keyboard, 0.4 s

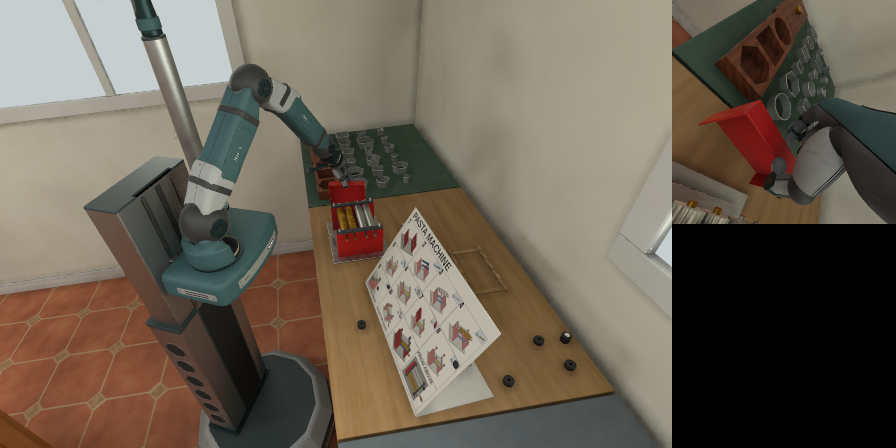R -9 733 1155, 37 92 -13, 10 10 99, 10, tips 18 29 106, 18 64 109, 7 45 63. Base. Camera 865, -5 62 78, 100 8 0

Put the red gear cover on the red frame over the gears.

> x10 B 104 3 3.5
